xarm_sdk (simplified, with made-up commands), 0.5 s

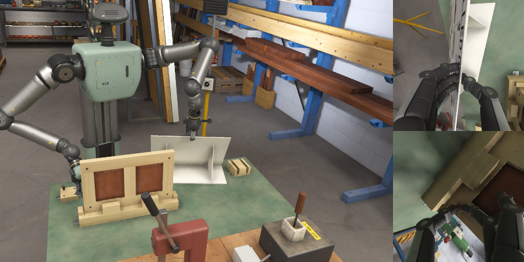R 409 -274 97, 85 -1 -52, 42 61 67, 8, tips 0 -13 145, 23 78 145, 0 13 147, -23 81 144. L 428 279 261, -26 17 -95, 80 -51 -31, 0, tips 0 8 145, 23 -7 146, 0 -7 146, -23 -7 146. Base. Camera 1597 -647 1033, -70 57 -44, 60 79 7
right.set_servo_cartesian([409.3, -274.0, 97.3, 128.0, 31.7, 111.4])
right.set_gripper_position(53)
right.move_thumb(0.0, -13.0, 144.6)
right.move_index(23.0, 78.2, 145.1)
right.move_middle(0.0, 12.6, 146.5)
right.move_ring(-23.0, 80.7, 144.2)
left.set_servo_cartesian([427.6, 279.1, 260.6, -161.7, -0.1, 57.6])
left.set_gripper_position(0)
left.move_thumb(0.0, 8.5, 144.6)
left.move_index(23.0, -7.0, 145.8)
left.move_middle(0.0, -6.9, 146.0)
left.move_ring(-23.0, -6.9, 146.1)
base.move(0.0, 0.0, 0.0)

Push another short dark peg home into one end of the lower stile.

right.set_servo_cartesian([410.6, -274.5, 90.5, 119.0, 37.1, 106.2])
right.set_gripper_position(0)
right.move_thumb(0.0, 4.1, 136.6)
right.move_index(23.0, 77.6, 145.4)
right.move_middle(0.0, -15.0, 131.9)
right.move_ring(-23.0, 78.3, 145.0)
left.set_servo_cartesian([427.3, 279.1, 260.1, -161.9, -0.1, 57.6])
left.move_thumb(0.0, -14.4, 131.0)
left.move_index(23.0, 5.3, 140.3)
left.move_middle(0.0, 4.4, 141.2)
left.move_ring(-23.0, 4.0, 141.1)
base.move(0.1, -0.1, 0.0)
